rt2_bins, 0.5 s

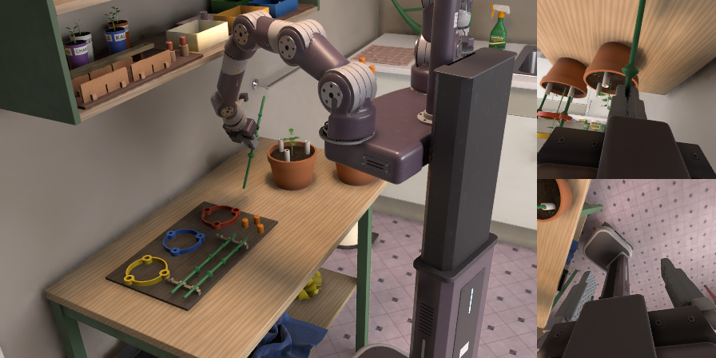R 131 -405 401, 0 0 -100, -58 -82 0, 94. L 543 65 226, 15 -56 -81, 97 25 1, 6. Base. Camera -712 1148 977, 65 -59 -47, -69 -72 -6

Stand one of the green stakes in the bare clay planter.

0 128 128 128 128 128 128 0 169 57 178 78 95 149 255 128 128 128
